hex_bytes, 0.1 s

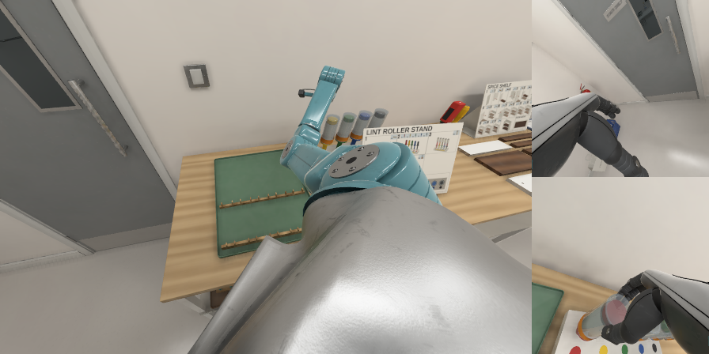R 214 382 712, -1 100 -1, 25 1 97, 50, tips 15 13 125, 21 78 125, 4 78 125. L -536 91 -141, 0 100 0, 85 0 -53, 96, tips 15 12 123, 21 -106 124, 4 -106 125. Base. Head -58 46. Camera 619, 0 72 70, 100 0 0

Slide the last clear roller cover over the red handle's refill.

800800800800800800A287F674D82680786A81B7F8840811800800800800800800000800800800800800800800800800800800800800800
